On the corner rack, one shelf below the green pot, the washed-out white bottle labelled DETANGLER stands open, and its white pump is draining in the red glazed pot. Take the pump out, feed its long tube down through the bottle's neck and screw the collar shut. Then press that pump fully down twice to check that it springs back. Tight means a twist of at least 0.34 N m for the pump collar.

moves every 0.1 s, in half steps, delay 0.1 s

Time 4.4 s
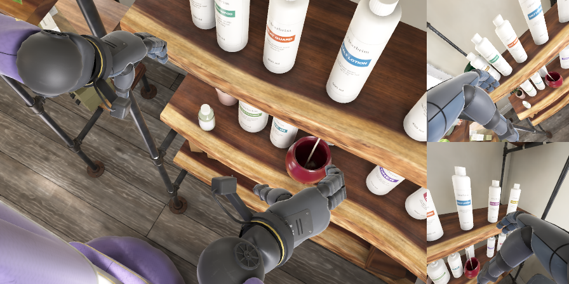C569 R529652295504579561599491506082t517489604i526592607m507592607e520610194 L467651335500600500452500412083t517511604i526408607m507408607e385617341

R517456540525548507500
R517456540525548507500
R515456542527548507500
R514456538525546507500
R510462533521540507500e483540587
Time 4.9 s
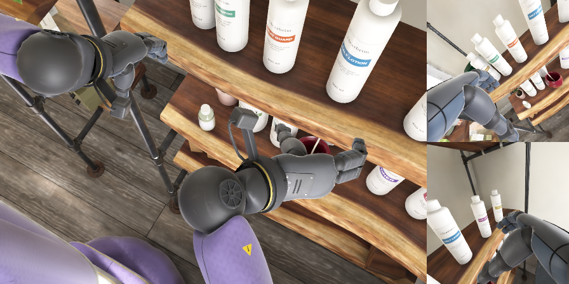C569 R534642305525565571594502465082t517489604i526592607m507592607e515631209 L467651335500600500452500412083t517511604i526408607m507408607e385617341

R507470525517532506500
R504478517512522503500
R501488508506510501500
hold
hold
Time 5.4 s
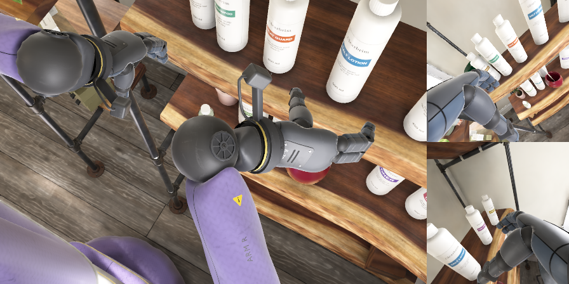C569 R536636311538559572584510447082t517489604i526592607m507592607e512638225 L467651335500600500452500412083t517511604i526408607m507408607e385617341

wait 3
R494494497 L494496499
L494494499
hold
hold
L496498500
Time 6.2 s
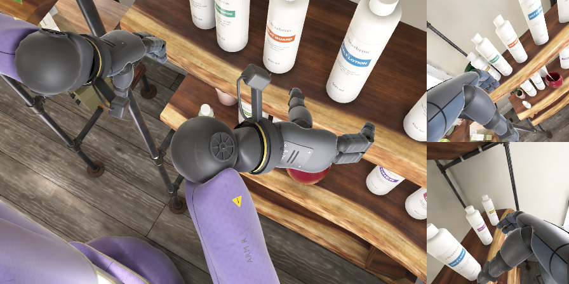C569 R536636311538559572584510447082t517489604i526592607m507592607e512638224 L467651335500600500452500412083t517511604i526408607m507408607e385617341

hold
R496502500e493516507 L496504500e498514498
R496510500e480538512 L496512500e499532492
R496520500e474556513 L496522498e499548488
R496528500e472562515 L496528498e499554488
R496538498e470570515 L496538500e499562488
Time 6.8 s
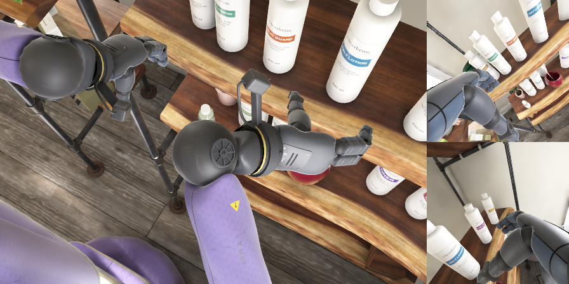C569 R536640311538559572584510447082t517489604i526592607m507592607e508645226 L467655335500600500452500412083t517511604i526408607m507408607e385623340

R496546498e468574512 L496546500e499566488
R496550500e468574512 L496552500e499568488
R496546500e472568513 L496548500e499564490
R496540500e478560513 L496542500e501556492
R496538500e482556512 L496538500e501552494
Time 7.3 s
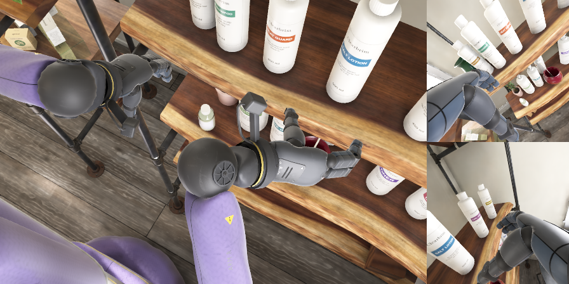C569 R536654310538559571584510447082t517489604i526592607m507592607e499667229 L467669335500600500452500412083t517511604i526408607m507408607e385643336

R496538500e482556512 L496540498e501552494
R496536500e484554512 L496538498e503552494
R498538500e482554512 L496538500e503552494
R498538500e482554512 L498538500e503550494
R496540498500502500500e482554512 L498540500e503552494
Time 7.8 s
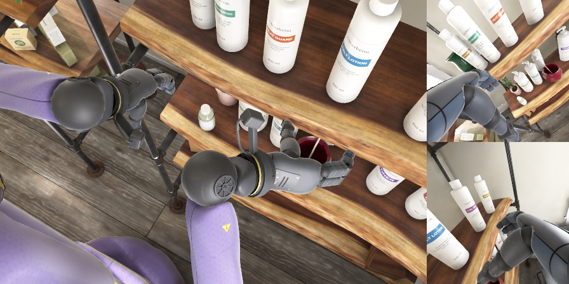C569 R536664311538559571584510447082t517489604i526592607m507592607e496679231 L467679335500600500452500412083t517511604i526408607m507408607e385654335

R496538498e484554512 L496540500e503552494
R498538500e482554512 L496540500e503552494
R498536500e482552512 L496536498e503550494
R496538500e480552512 L496538498e503550494
R496534500e482550512 L496536500e502548496
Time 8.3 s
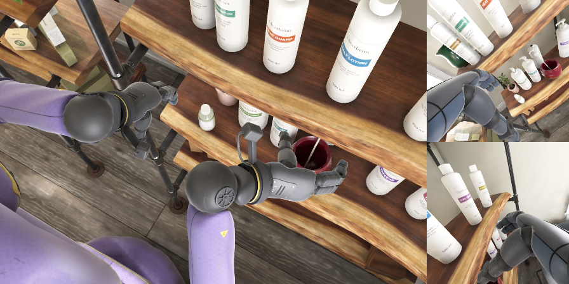C569 R536675311538559571584510447082t517489604i526592607m507592607e491693234 L467690335500600500452500412083t517511604i526408607m507408607e385668333

R496536500e482550514 L496536500e502548496
R498536500e482550514 L498536500e505550495
R496538500e480552514 L498540500e505552493
R496536498e478552515 L496540500e503552494
R496536498e476552517 L496538500e503552494
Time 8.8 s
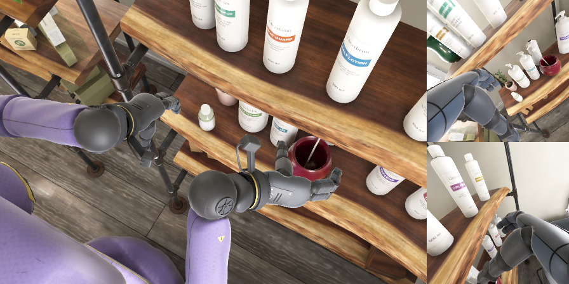C569 R536686311538559571584510447082t517489604i526592607m507592607e486707237 L467702335500600500452500412083t517511604i526408607m507408607e386682332

R498536500e473552521 L496536498e505554491
R498534500e471552525 L496534498e505554489
R498528498e470550529 L496530500e507550491
R496520498502500498500e472544531 L498522500e509544491
R496508500e470528531 L498510500e507530489
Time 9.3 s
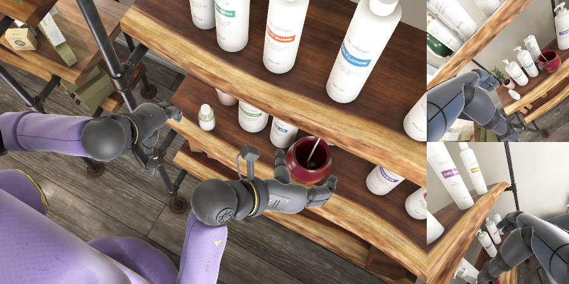C569 R536696310538559571584510447082t517489604i526592607m507592607e478721242 L467711335500600501452501412083t517511604i526408607m507408607e387696330

Re475510523 Le503514488
hold
R496500498
hold
hold
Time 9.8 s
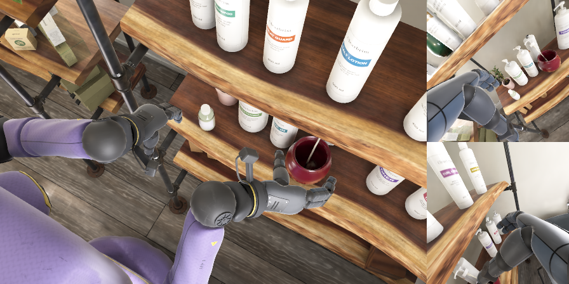C569 R536697310538558572584510447082t517489604i526592607m507592607e474724247 L467712335500600501452501412083t517511604i526408607m507408607e388700328

R498500500 L496500498
R498506500e515506494 L496506498e501502512
R498514500e530514485 L498516500e499504522
R498526500e532522484 L498526502e501512526
R498534500e523532491 L498534500e501522526
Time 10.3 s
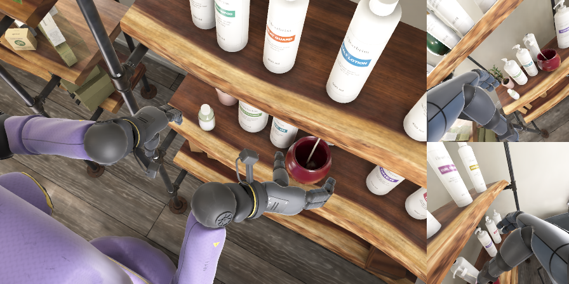C569 R536699311538558572584510447082t517489604i526592607m507592607e476726245 L467715335500600501452501412083t517511604i526408607m507408607e388701330

R496542500498500500500e510542497 L498542500e501530524
R496548500e500546498 L498550500498500500500e501534524
R498550500e496546498 L496550500e499534522
R498544498e498544500 L496542500e502534520
R496540498e502544502 L498538498e504534519
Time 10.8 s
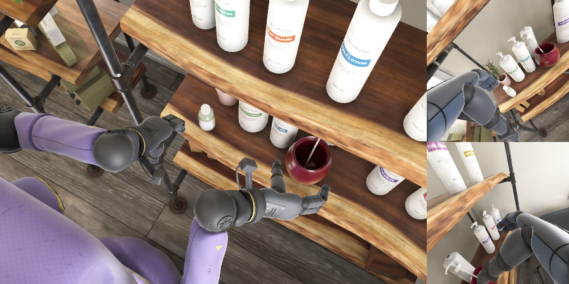C569 R536712311538559571584510447082t517489604i526592607m507592607e479737243 L467728335500600500452500412083t517511604i526408607m507408607e388709336

R496540500e503544504 L498540498e506534517
R498538500e503544506 L498538500e506534517
R498538500e503544506 L498538500e506536517
R498538500e505544507 L498536500e506536517
R498540500e503544504 L496540500e506536519
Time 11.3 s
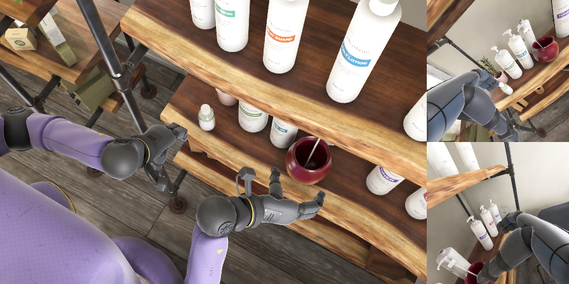C569 R536724311538559571584510447082t517489604i526592607m507592607e479749243 L467739335500600500452500412083t517511604i526408607m507408607e389719341

R498538498e503544506 L496540500e506536519
R496538498e503544506 L498540500e506536517
R496540500e503544504 L498540500e508536517
R498538500500500500500e505544505 L498538498e508536517
R498538500e503544506 L498538498e508534517
